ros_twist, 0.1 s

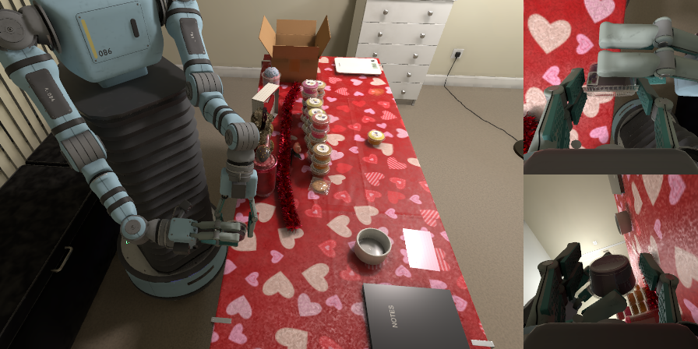R 578 -18 109, 65 75 -11, -30 11 -95, 72. L 561 3 118, 23 -32 -92, -62 -78 12, 64. Camera 977 -258 773, -55 46 -70, 64 77 0

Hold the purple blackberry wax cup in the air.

right_twist: {linear: {x: 0.000, y: 0.000, z: 0.000}, angular: {x: 0.00, y: 0.00, z: 0.00}}
right_gripper: {position: 0.072}
left_twist: {linear: {x: 0.000, y: 0.000, z: 0.000}, angular: {x: 0.00, y: 0.00, z: 0.00}}
left_gripper: {position: 0.058}
